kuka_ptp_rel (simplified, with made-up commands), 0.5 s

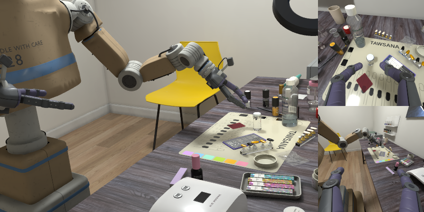R joints 26 61 -22 141 -45 5 167, 315 -111 260, 25 91 -34, 96 -28 -4, 126, tips 0 -74 146, 0 74 147. L joints 24 22 12 92 -37 -66 132, 564 454 99, 70 18 -70, 25 -97 0, 41, tips 0 29 146, 0 -28 147. Torso joints 458. Camera 1012 -661 496, -55 77 -31, 83 55 -9

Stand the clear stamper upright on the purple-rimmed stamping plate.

L: PTP_REL {A1 0.20, A2 1.07, A3 -2.42, A4 -2.52, A5 3.22, A6 2.33, A7 -0.96}
L: GRIP(41.3)
